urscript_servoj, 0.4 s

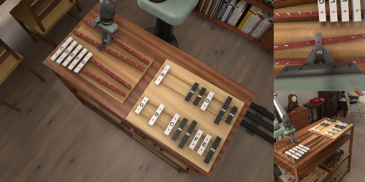R joints 22 19 16 132 -13 10 3, 479 -45 914, 34 1 -94, 3 -100 0, 29. Torso joints 522. Base. Camera 900 503 1942, -26 -21 -94, -59 81 -2
servoj([0.3854, 0.3392, 0.2853, 2.3011, -0.2197, 0.1791, 0.0441])
rq_move(188)
set_torso([0.522])
set_base([0.000, 0.000, 0.0000])

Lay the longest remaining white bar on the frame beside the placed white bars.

servoj([0.4083, 0.2760, 0.3347, 2.2955, -0.1847, 0.2478, 0.0367])
